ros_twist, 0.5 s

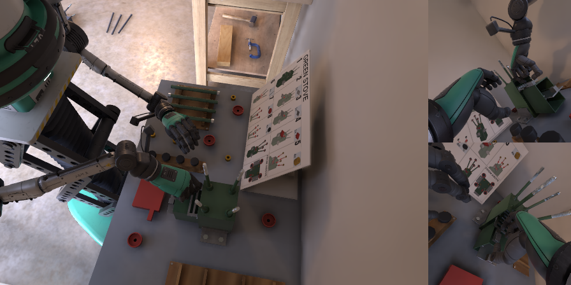R 391 -115 112, 11 -9 -99, 99 1 11, 21, tips 17 21 106, 17 72 108, 6 43 74, -10 40 65, -21 38 59. L 372 15 127, 64 -65 -42, -29 30 -91, 60, tips 15 -9 124, 21 -85 126, 4 -85 125, -12 -85 122, -27 -87 110. Base. Camera 512 -371 883, -7 49 -87, 99 17 2

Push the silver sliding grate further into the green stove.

right_twist: {linear: {x: -0.041, y: -0.001, z: 0.035}, angular: {x: 0.05, y: 0.07, z: 0.00}}
right_gripper: {position: 0.022}
right_thumb: {thumb_x: 0.000, thumb_y: 0.000, thumb_z: 0.000}
right_index: {index_x: 0.000, index_y: 0.000, index_z: 0.000}
right_middle: {middle_x: 0.000, middle_y: 0.000, middle_z: 0.000}
right_ring: {ring_x: 0.000, ring_y: 0.000, ring_z: 0.000}
right_little: {little_x: 0.000, little_y: 0.000, little_z: 0.000}
left_twist: {linear: {x: 0.000, y: 0.000, z: 0.000}, angular: {x: 0.00, y: 0.00, z: 0.00}}
left_gripper: {position: 0.060}
left_thumb: {thumb_x: 0.000, thumb_y: 0.000, thumb_z: 0.000}
left_index: {index_x: 0.000, index_y: 0.000, index_z: 0.000}
left_middle: {middle_x: 0.000, middle_y: 0.000, middle_z: 0.000}
left_ring: {ring_x: 0.000, ring_y: 0.000, ring_z: 0.000}
left_little: {little_x: 0.000, little_y: 0.000, little_z: 0.000}
cmd_vel: {linear: {x: 0.000, y: 0.000}, angular: {z: 0.000}}
